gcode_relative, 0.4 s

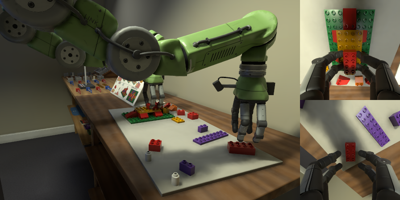R 593 -237 816, 1 0 -100, 55 84 0, 41, tips 18 -29 147, 18 28 146, -18 29 147, -18 -29 147. L 496 153 808, 1 1 -100, -1 100 1, 25, tips 18 19 145, 18 -21 145, -18 -20 145, -18 21 145. Base. Camera 174 -596 1018, 37 90 -23, 93 -38 0

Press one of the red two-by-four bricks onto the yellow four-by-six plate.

T1 G91 G1 X0.9 Y0.1 Z-0.7 A0.0 B0.0 C0.0 S41.9
T2 G91 G1 X3.3 Y-0.5 Z13.7 A0.0 B0.0 C0.0 S10.2
